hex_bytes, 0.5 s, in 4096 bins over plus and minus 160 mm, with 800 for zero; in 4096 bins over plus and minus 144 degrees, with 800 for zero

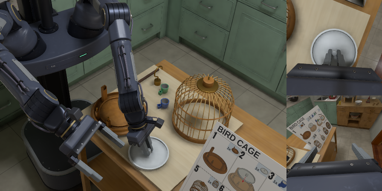R -66 802 562, 78 50 -38, -43 0 -90, 110. L 51 1081 803, 29 94 -17, -51 0 -86, 15. Base. Camera 1115, 2 71 71, 100 -3 0

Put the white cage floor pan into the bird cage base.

8017FE7FB8008008000009897DE304800800800FFA800800800
